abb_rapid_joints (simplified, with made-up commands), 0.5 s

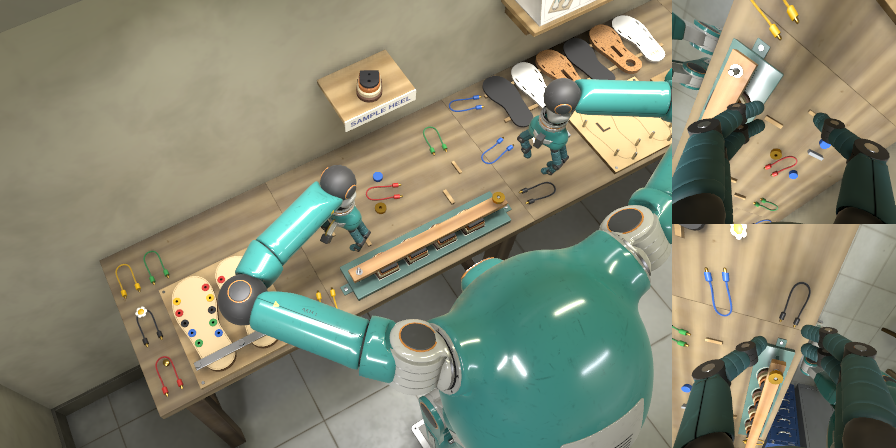R joints 73 91 -45 128 98 -91 -142, 378 -298 144, 0 -1 -100, -94 -33 0, 38, tips 0 -28 146, 12 27 147, -12 27 147. L joints 91 68 -65 117 -88 90 102, 436 189 114, -1 0 -100, 84 54 -1, 54, tips 0 42 146, 12 -30 147, -12 -29 147. Torso joints 437. Base. Camera -198 455 1475, 44 -17 -88, -46 -88 -6
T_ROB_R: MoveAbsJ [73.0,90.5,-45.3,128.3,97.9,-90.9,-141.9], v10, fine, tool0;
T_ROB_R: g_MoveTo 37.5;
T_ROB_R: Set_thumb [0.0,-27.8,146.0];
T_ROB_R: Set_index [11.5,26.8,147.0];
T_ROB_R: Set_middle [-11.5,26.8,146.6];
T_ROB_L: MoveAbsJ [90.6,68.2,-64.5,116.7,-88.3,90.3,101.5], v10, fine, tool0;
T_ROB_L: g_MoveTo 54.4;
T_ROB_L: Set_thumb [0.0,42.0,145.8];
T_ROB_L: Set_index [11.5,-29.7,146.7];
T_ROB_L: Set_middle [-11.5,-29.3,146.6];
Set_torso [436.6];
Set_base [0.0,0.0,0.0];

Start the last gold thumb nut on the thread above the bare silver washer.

T_ROB_R: MoveAbsJ [73.3,90.8,-45.1,128.4,98.2,-91.0,-141.8], v10, fine, tool0;
T_ROB_R: g_MoveTo 37.8;
T_ROB_R: Set_thumb [0.0,-27.9,146.0];
T_ROB_R: Set_index [11.5,26.9,146.9];
T_ROB_R: Set_middle [-11.5,26.9,146.6];
T_ROB_L: MoveAbsJ [95.0,54.2,-68.3,104.7,-91.6,90.2,109.5], v200, fine, tool0;
T_ROB_L: g_MoveTo 37.8;
T_ROB_L: Set_thumb [0.0,30.9,144.9];
T_ROB_L: Set_index [11.5,-24.4,146.2];
T_ROB_L: Set_middle [-11.5,-24.6,146.1];
Set_torso [435.1];
Set_base [0.2,0.0,0.0];
